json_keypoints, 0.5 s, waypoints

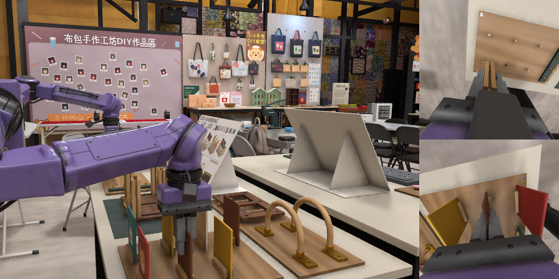R 397 -492 67, 0 0 -100, -99 11 0, 7. L 447 390 101, 0 0 -100, -10 -100 0, 27. Base. Camera 143 -1082 363, 46 88 -14, 89 -46 0
{"right": {"points": [396.5, -492.1, 186.8, 410.2, -493.4, 66.8, 383.0, -490.4, 66.8]}, "left": {"points": [446.4, 389.1, 220.6, 444.3, 366.2, 100.5, 448.8, 412.9, 100.7]}, "base": [0.0, 0.0, 0.000]}

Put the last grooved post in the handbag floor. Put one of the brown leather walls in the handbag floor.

{"right": {"points": [396.4, -492.5, 186.7, 406.6, -493.3, 66.7, 386.7, -491.1, 66.6]}, "left": {"points": [431.4, 188.3, 299.5, 429.7, 169.6, 179.6, 433.6, 206.3, 179.5]}}
